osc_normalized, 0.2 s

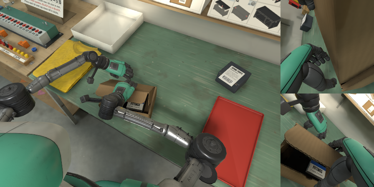R 487 -32 147, 23 -1 -97, 97 -4 23, 96, tips 15 -14 122, 21 106 124, 4 106 125, -13 104 121, -28 107 100. L 652 30 65, 34 -4 -94, 3 100 -4, 50, tips 15 -15 125, 21 -80 126, 4 -80 125, -12 -80 121, -27 -82 109. Base. Camera 74 -237 838, 53 17 -83, 21 -98 -6

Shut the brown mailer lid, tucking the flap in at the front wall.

[0.000, 0.000, 0.000, 0.000, 0.000, 0.000, -0.88, 0.000, 0.000, 0.000, 0.000, 0.000, 0.000, 0.000, -0.012, 0.000, 0.001, -0.011, 0.002, 0.000, 0.000, 0.000, 0.000, 0.000, 0.000, 0.000, 0.000, 0.000, -0.05, 0.000, 0.000, 0.000, 0.000, 0.000, 0.000, 0.000, 0.000, 0.000, 0.000, 0.000, 0.000, 0.000, 0.000, 0.000, 0.000, 0.000, 0.000]
